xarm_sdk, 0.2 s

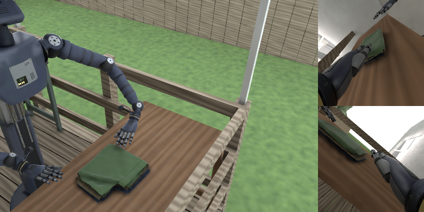R 373 -175 44, 54 13 -83, 81 20 56, 29, tips 55 104 74, 27 143 97, 4 153 102, -17 145 98, -40 122 85. L 505 266 37, 8 -32 -94, -21 92 -33, 27, tips 56 -103 74, 27 -143 98, 5 -149 107, -17 -145 98, -40 -123 85. Base. Camera 1322 -720 1224, -42 69 -59, 85 53 2
right.set_servo_cartesian([372.5, -175.4, 43.9, 146.3, 0.2, 103.9])
right.set_gripper_position(260)
right.move_thumb(55.1, 103.7, 74.3)
right.move_index(26.5, 143.3, 97.3)
right.move_middle(4.0, 153.0, 102.0)
right.move_ring(-17.4, 144.8, 97.6)
right.move_little(-39.7, 122.4, 84.9)
left.set_servo_cartesian([505.3, 265.6, 37.0, -160.8, 0.2, -167.2])
left.set_gripper_position(243)
left.move_thumb(55.8, -103.5, 74.2)
left.move_index(26.8, -142.7, 97.8)
left.move_middle(4.6, -149.2, 106.7)
left.move_ring(-17.4, -144.9, 97.7)
left.move_little(-40.1, -122.6, 85.3)
base.move(0.0, 0.0, 0.0)

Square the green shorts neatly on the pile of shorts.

right.set_servo_cartesian([372.5, -175.3, 43.7, 146.4, 0.2, 103.9])
right.set_gripper_position(257)
right.move_thumb(54.7, 103.9, 74.4)
right.move_index(26.7, 143.0, 97.5)
right.move_middle(4.1, 152.5, 102.5)
right.move_ring(-17.4, 144.2, 97.4)
right.move_little(-39.5, 122.2, 85.3)
left.set_servo_cartesian([500.3, 275.7, 48.5, -160.5, 0.2, -166.0])
left.set_gripper_position(265)
left.move_thumb(56.5, -103.4, 74.2)
left.move_index(26.6, -142.9, 97.6)
left.move_middle(4.6, -153.3, 101.6)
left.move_ring(-17.3, -144.6, 98.0)
left.move_little(-40.2, -122.6, 85.3)
